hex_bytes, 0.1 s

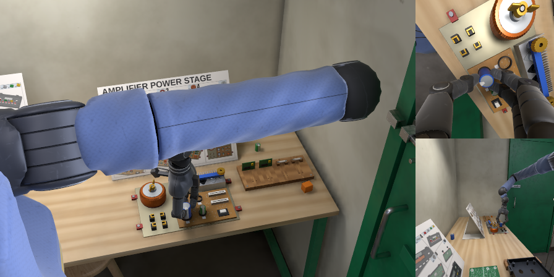R -71 1125 1003, 4 99 10, 29 -10 95, 18, tips 0 -21 176, 15 20 178, -15 19 177. Base. Camera 1180, 0 65 76, 100 1 0

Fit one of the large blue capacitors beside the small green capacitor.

8007FA810800800800F98800800800800800800800800800800800800
